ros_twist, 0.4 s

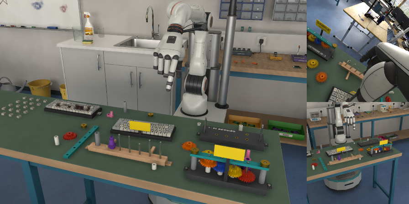R 538 -13 1131, 0 0 -100, 100 0 0, 99, tips 21 -16 175, 22 148 176, 8 62 112, -14 57 103, -31 54 100. Base. Camera 1560 249 1513, -86 -30 -41, -32 95 0

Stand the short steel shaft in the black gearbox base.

twist: {linear: {x: 0.011, y: -0.005, z: 0.002}, angular: {x: 0.00, y: 0.00, z: 0.02}}
gripper: {position: 0.090}
thumb: {thumb_x: 0.001, thumb_y: 0.014, thumb_z: 0.002}
index: {index_x: -0.001, index_y: -0.033, index_z: 0.005}
middle: {middle_x: 0.002, middle_y: 0.000, middle_z: -0.011}
ring: {ring_x: 0.000, ring_y: 0.003, ring_z: -0.012}
little: {little_x: 0.000, little_y: 0.003, little_z: -0.012}
cmd_vel: {linear: {x: 0.000, y: 0.000}, angular: {z: 0.000}}
